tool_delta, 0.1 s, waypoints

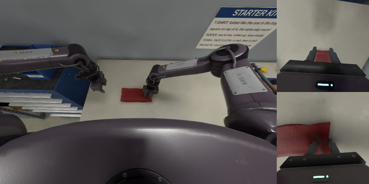R 85 699 324, -6 100 0, 100 6 -3, 42. L -235 545 306, 0 100 8, 3 -8 100, 44. Base. Head 0 63. Camera 715, 0 89 45, 100 0 0

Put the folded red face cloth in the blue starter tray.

R499497502498500501497 B500500500 E500500
